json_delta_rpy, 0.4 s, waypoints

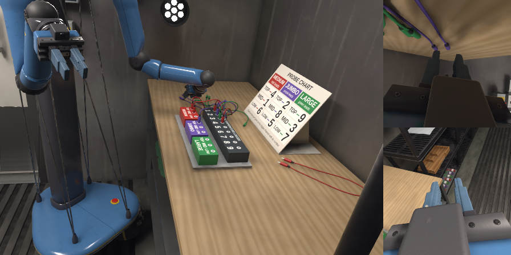R 524 -353 388, 89 -28 -37, -30 -95 0, 27. L 282 486 52, -66 39 -64, -51 -86 0, 26. Base. Camera 1058 -730 581, -46 77 -44, 83 56 10

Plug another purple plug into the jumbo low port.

{"right": {"position": {"x": 0.0, "y": -0.1, "z": 0.0}}, "left": {"position": {"x": -52.2, "y": 30.0, "z": -28.1}, "rotation": {"roll": 0.0, "pitch": -0.5, "yaw": 0.0}, "grip": 0.31}, "base": {"forward": -0.1, "left": 0.0, "turn_left": 0.0}}
